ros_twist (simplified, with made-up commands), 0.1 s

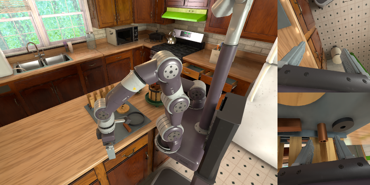R 726 6 991, 68 19 -71, -28 96 -1, 56. L 241 401 1204, 1 0 -100, -76 65 -1, 94. Base. Camera -120 641 1777, 51 -65 -57, -80 -60 -3

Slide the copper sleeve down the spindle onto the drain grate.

right_twist: {linear: {x: 0.007, y: 0.003, z: -0.018}, angular: {x: 0.00, y: 0.00, z: 0.00}}
right_gripper: {position: 0.056}
left_twist: {linear: {x: 0.000, y: 0.000, z: 0.000}, angular: {x: 0.00, y: 0.00, z: 0.00}}
left_gripper: {position: 0.094}
cmd_vel: {linear: {x: 0.000, y: 0.000}, angular: {z: 0.00}}
